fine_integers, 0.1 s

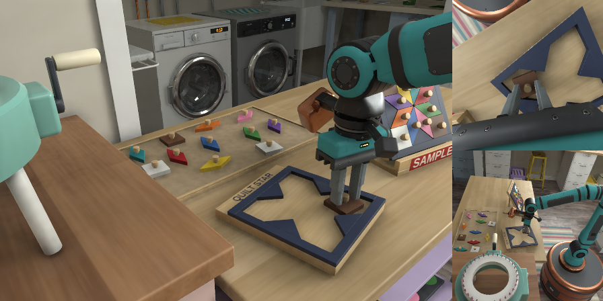R 561 66 47, 0 0 -100, 6 100 0, 29. Base. Camera 185 498 418, 78 -41 -46, -48 -88 -3
56072,6553,4724,-991,-31379,-44,2900,0,0,0

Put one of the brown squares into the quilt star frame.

56107,6484,4387,-992,-31383,-51,2900,-1,-8,0
